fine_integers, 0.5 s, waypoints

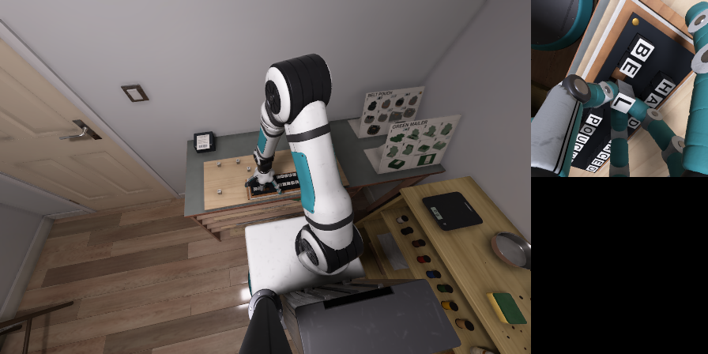R 439 106 915, 0 0 -100, 92 -39 0, 13, tips 0 -15 146, 89 -29 145, 9 13 147, -8 11 145, -91 -30 145. Base. Head -10 60. Camera 8 176 1747, 49 -9 -87, -17 -98 0
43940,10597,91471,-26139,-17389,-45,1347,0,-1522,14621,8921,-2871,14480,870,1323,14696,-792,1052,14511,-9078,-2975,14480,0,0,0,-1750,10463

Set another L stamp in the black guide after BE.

43715,10442,89212,-26501,-16847,5,0,0,-697,14191,8993,-2964,14490,273,174,14039,-490,837,14314,-9061,-2979,14490,-23,34,-1,-1770,10465
